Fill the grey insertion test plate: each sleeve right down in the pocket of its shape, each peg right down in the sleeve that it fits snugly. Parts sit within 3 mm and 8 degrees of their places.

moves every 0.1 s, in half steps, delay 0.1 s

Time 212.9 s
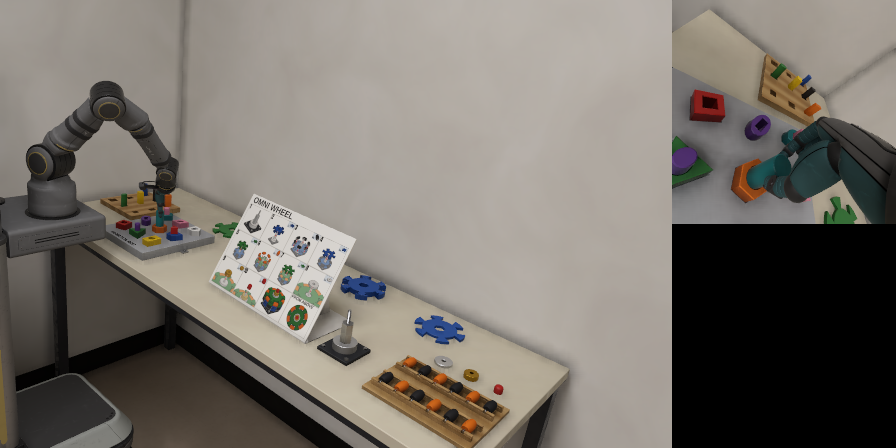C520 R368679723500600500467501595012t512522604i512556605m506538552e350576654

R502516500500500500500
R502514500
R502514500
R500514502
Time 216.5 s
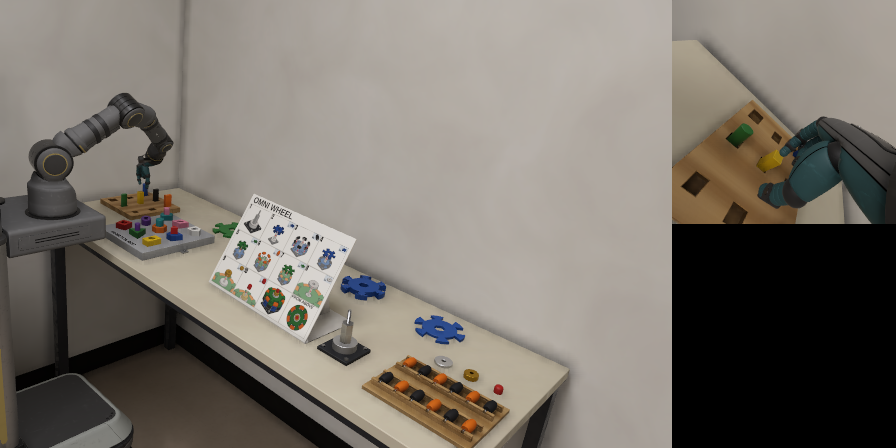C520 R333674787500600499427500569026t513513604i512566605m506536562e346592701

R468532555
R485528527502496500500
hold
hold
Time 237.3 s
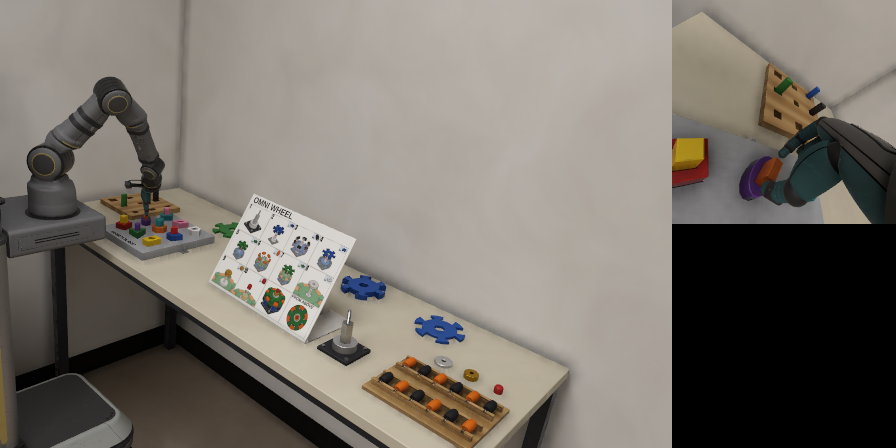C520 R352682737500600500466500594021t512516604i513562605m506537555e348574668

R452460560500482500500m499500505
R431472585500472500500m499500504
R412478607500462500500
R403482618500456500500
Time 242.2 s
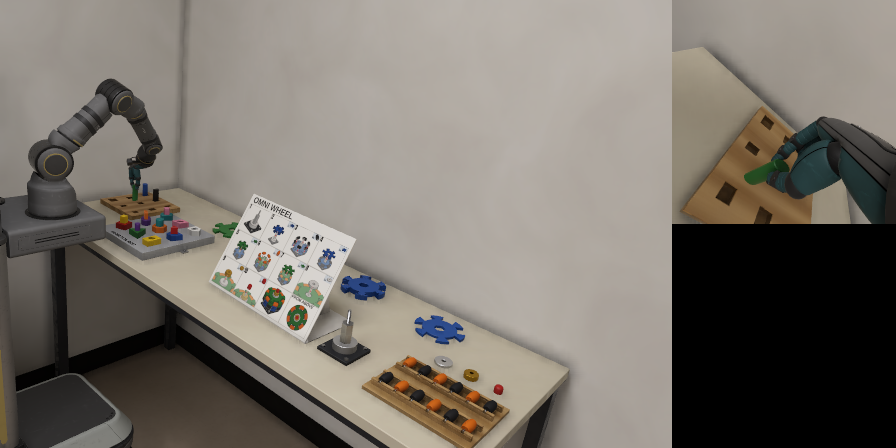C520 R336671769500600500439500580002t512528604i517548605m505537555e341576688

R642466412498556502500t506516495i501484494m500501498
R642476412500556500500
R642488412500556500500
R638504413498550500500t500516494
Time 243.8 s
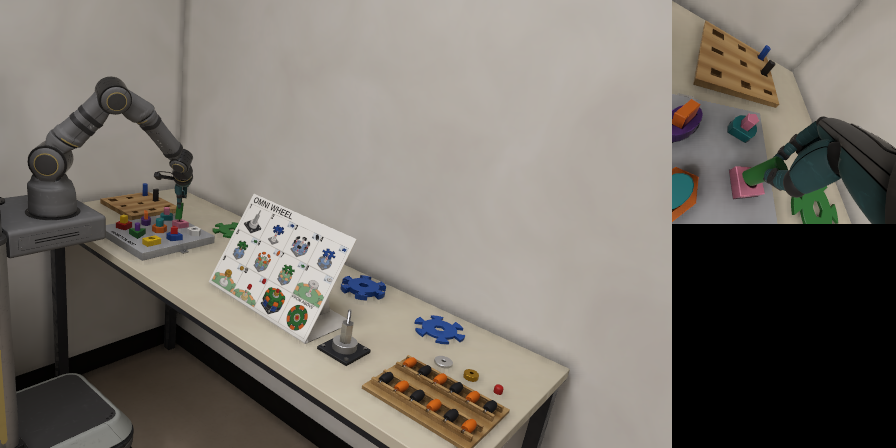C520 R382674739499600500493500600003t514528604i517548606m505538553e347574672

R502500500500494496500
R504502502502490494500t504515495i499483492
R504502502502486494500
R504506502502488496500
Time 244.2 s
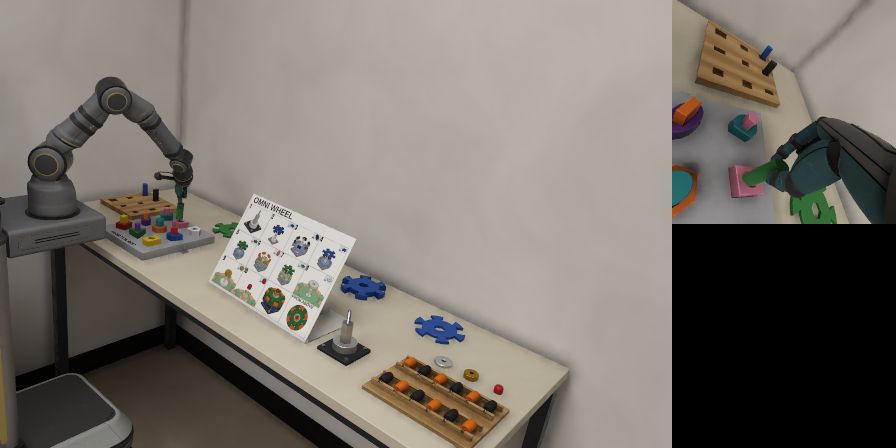C520 R382674739502600500489500599002t512528604i519547606m505538553e348575672

R504508500t506516494
R502512500
R502514500
R500516500t507516494i497483492
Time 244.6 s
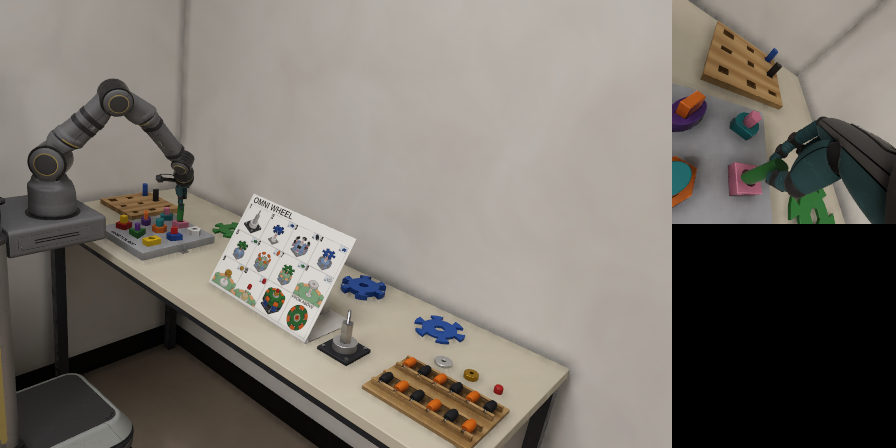C520 R383676740503600501485499599002t513528604i520547606m505538553e349576672

R502516500
R500516500
R500520498
R500498500t506515495i501483493
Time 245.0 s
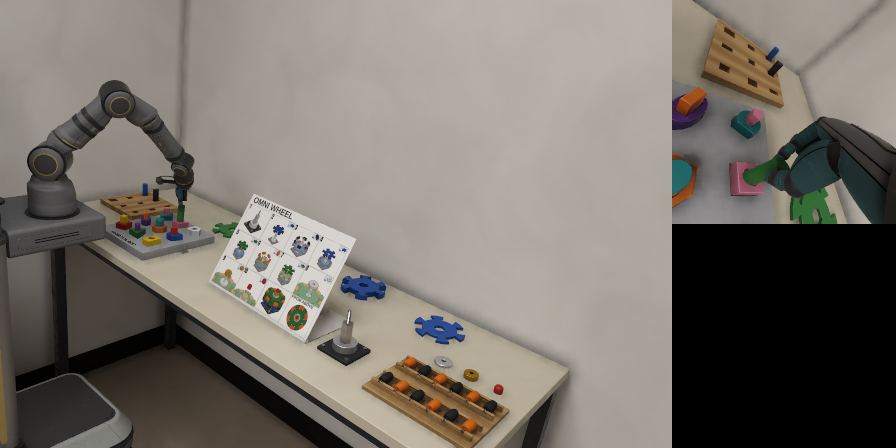C520 R383677740503600501485499599002t514529604i515549606m505538553e350577672

hold
hold
hold
Rt500515495
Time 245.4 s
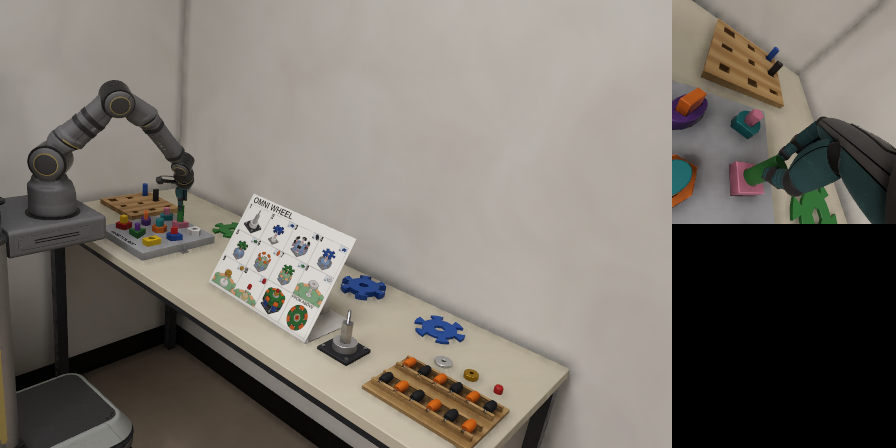C520 R383677740503600501485499599003t519528604i515548606m505538553e350577672

hold
R500496498
R500488498
R500484498
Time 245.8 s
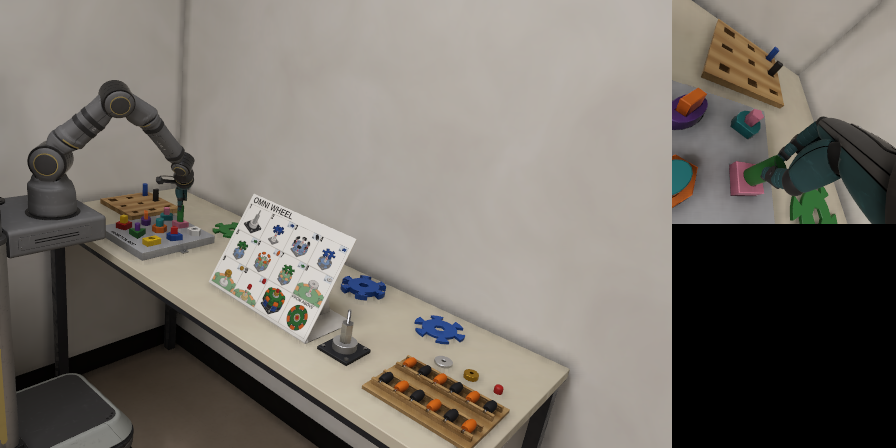C520 R383677740503600501485499599003t519528604i515548606m505538553e350576672

Rt498516494
hold
hold
hold
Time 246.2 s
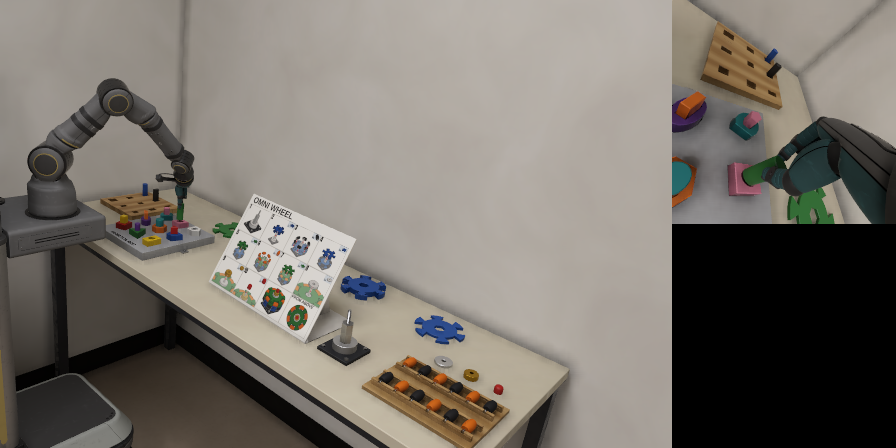C520 R383675740503600501485499599003t518528604i515548606m505538553e349575671

R502498500500496500500
R502498500502492498500
R500500500504486496500
R500500500504484496500t498515495
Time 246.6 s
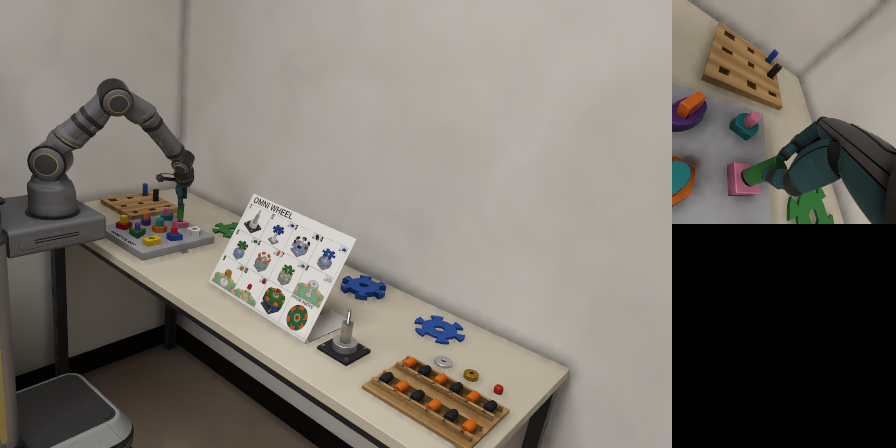C520 R383674740503600502483499598003t518528604i515548606m505538553e349576671

R500500502504482496500
R500500502504482496500
R500502500504484496500
R500508500
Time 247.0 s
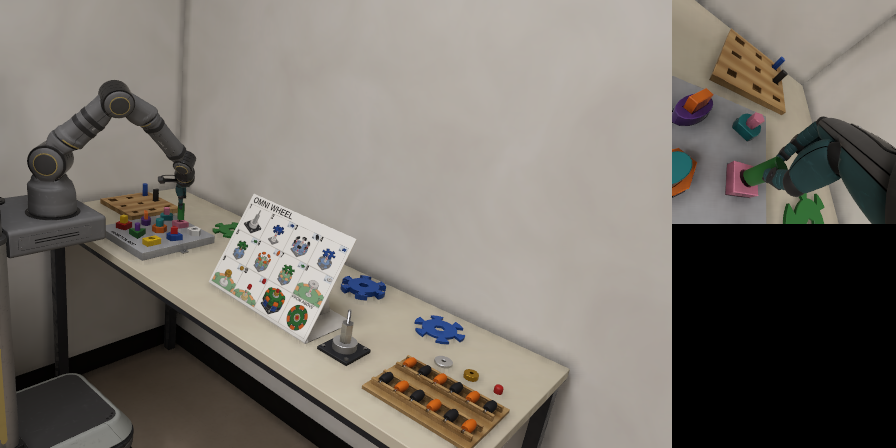C520 R383675740505600504474497597003t516528604i515548606m505538553e350577671

R500512500
R500514500
R500514500
R500514500
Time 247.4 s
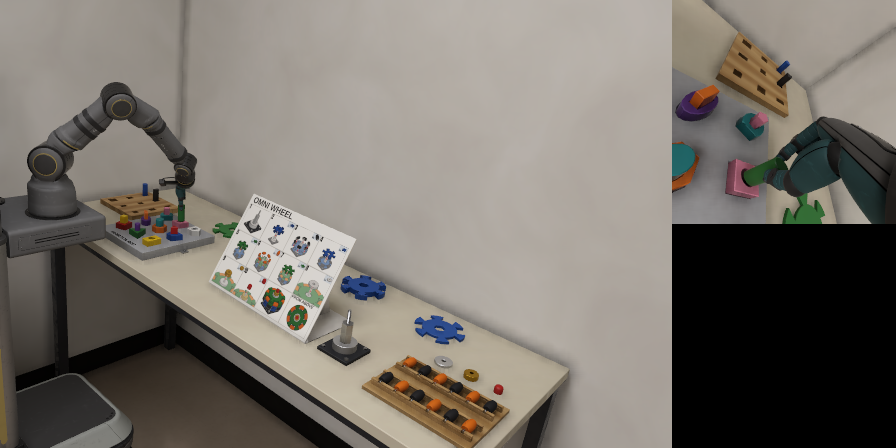C520 R383676740506600505470497595003t516528604i515548606m505538553e352578670

R500518500
R502520500
R502498500
Rt499515495
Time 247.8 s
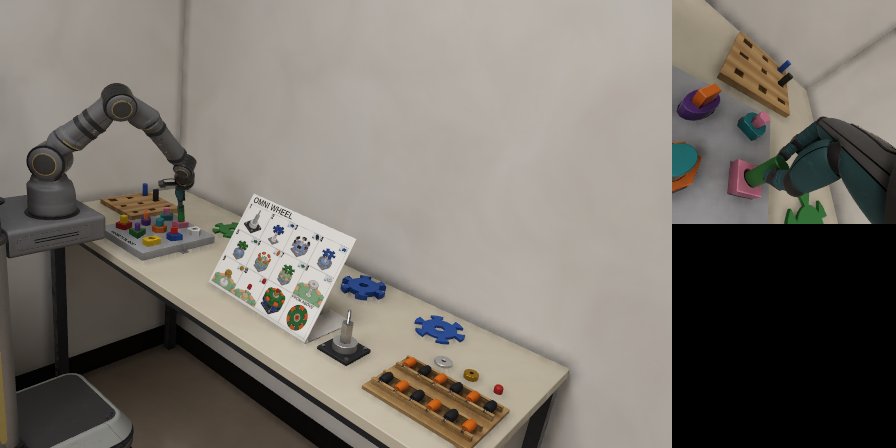C520 R382677740506600506470496595003t516528604i515548606m505538553e352578670

hold
hold
hold
hold
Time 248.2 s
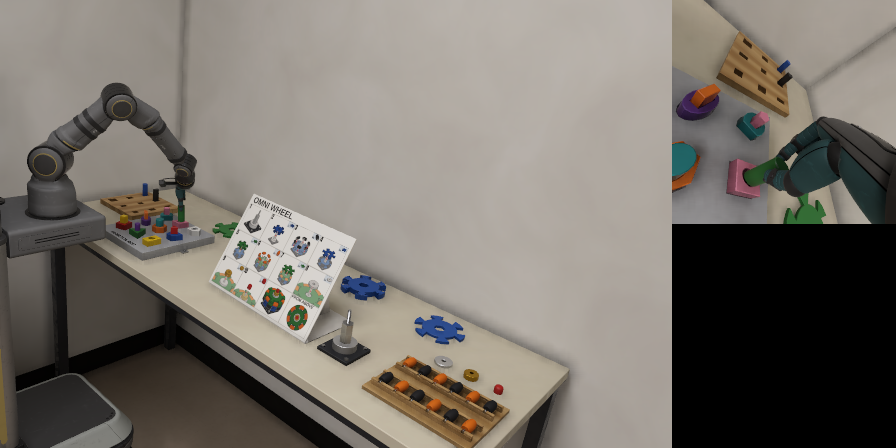C520 R383677740506600505470497595003t515527604i515548606m505538553e352578670

R502494500
R502488500
R502486500
hold
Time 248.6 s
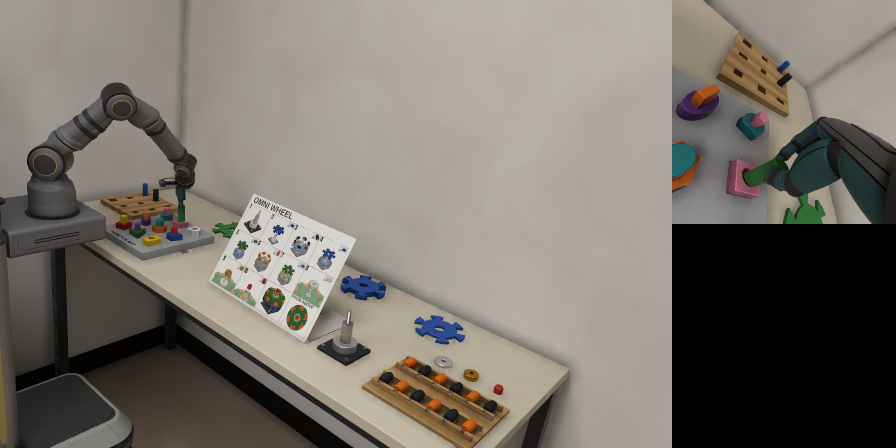C520 R383676740506600505470497595003t514527604i515548606m505538553e351577670

R500496500
hold
Rt502516494
hold
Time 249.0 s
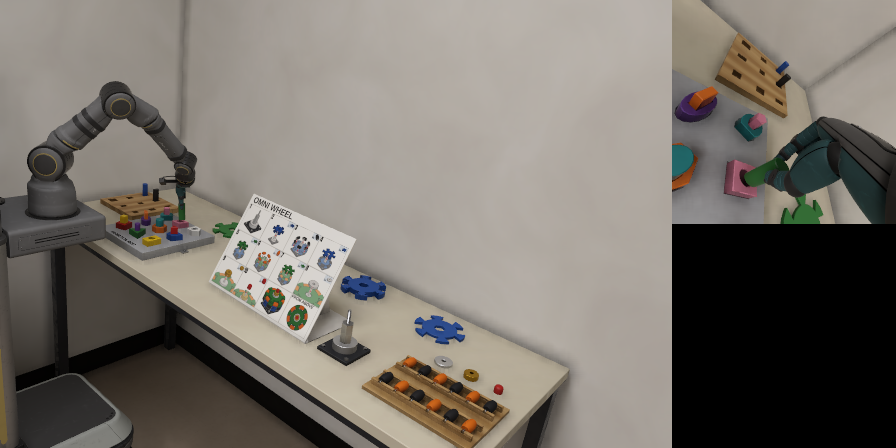C520 R383675740506600505470497595003t514528604i515548606m505538553e351577670

hold
hold
R500500500500510502500
R500502498500522504500
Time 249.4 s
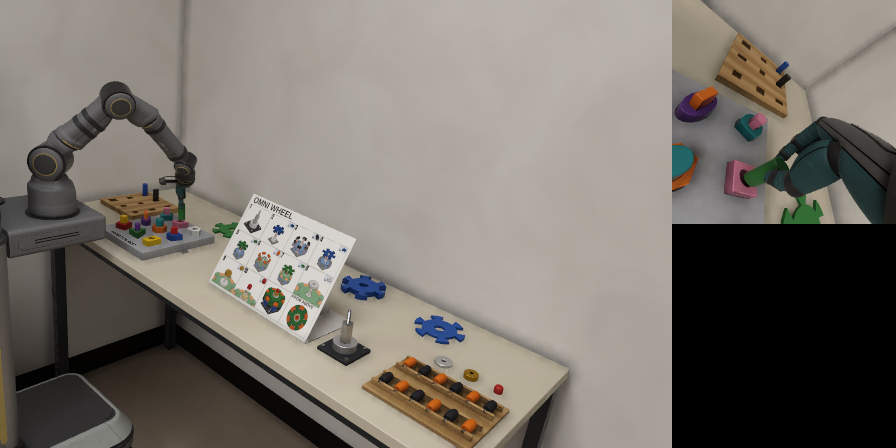C520 R383675740506600505470497595003t514528604i515548606m505538553e351577670

R500504498502530506500
R500504498502534506500
R500504498502534506500
R500502498502532506500
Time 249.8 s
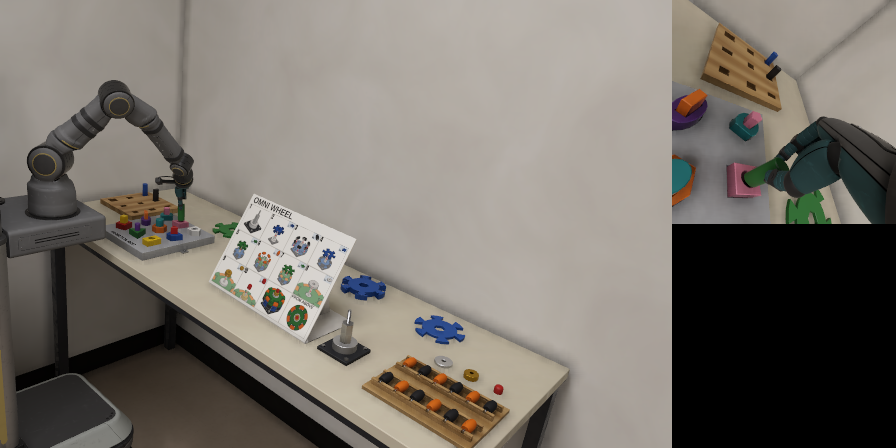C520 R383676740504600505488495599003t514528604i515548606m505538553e350576669

R498502498502524504500t503516494
hold
R500500500
hold
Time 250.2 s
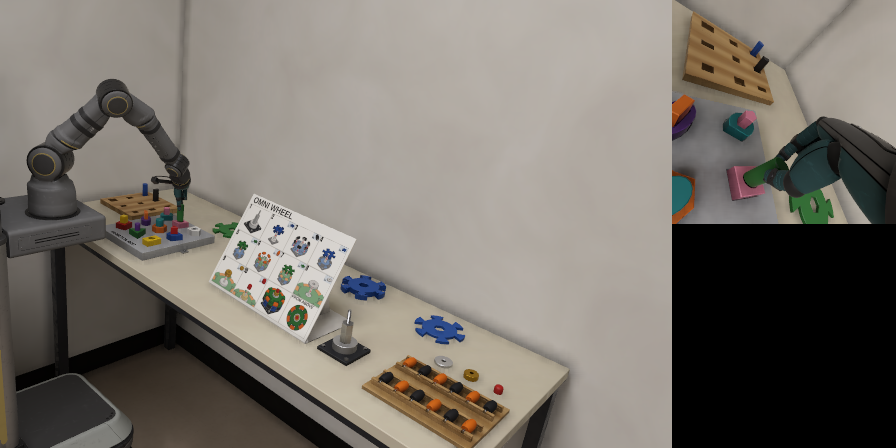C520 R382676739502600506499494600003t515528604i515548606m505538553e349575668

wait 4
R500500502
hold
hold
hold
R500500500
R500502500
R500506500
